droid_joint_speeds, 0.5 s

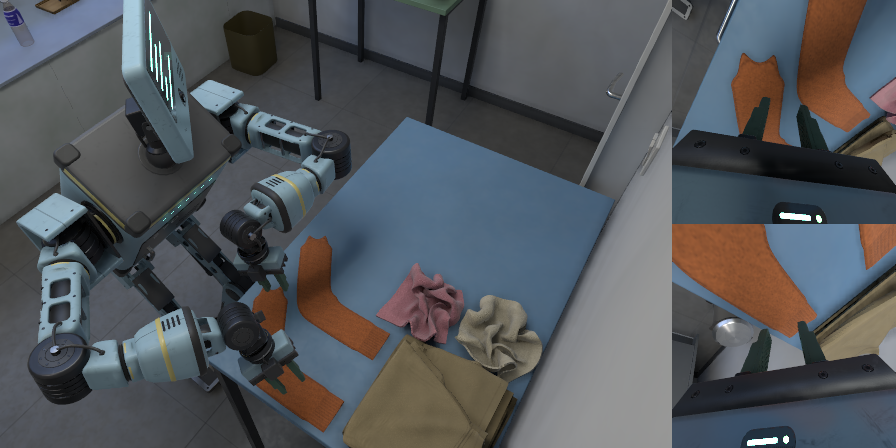R joints 136 41 -103 101 -102 66 -86, 621 -181 879, 43 10 -90, 43 85 30, 37. L joints 128 10 -88 110 81 -98 34, 441 -11 881, 26 8 -96, 87 41 27, 37. Torso joints 311. Base. Camera 982 -480 1962, -38 51 -77, 82 57 -3

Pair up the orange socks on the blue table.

[-0.07, -0.30, -0.03, -0.53, 0.16, 0.05, -0.87, 0.64, -0.14, 0.00, 0.06, -0.13, 0.15, 0.06, 0.06, 0.66, 0.000, 0.000, 0.000, 0.000]
